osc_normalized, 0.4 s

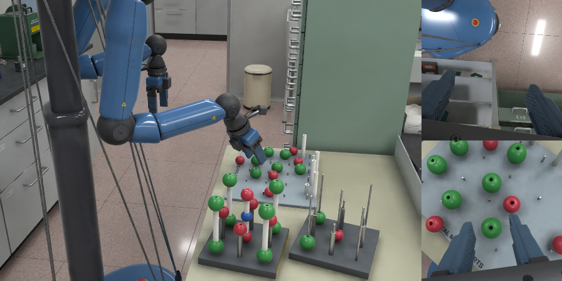R 426 -144 91, 49 18 -85, 35 -94 1, 47. L 196 216 148, 0 0 -100, 54 84 0, 94. Base. Camera -114 -1432 761, 27 87 -41, 96 -29 0

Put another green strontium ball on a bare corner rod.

[0.002, 0.036, -0.103, 0.002, 0.002, 0.010, 0.01, 0.000, 0.000, 0.000, 0.000, 0.000, 0.000, -1.00, 0.000, 0.000, 0.000]
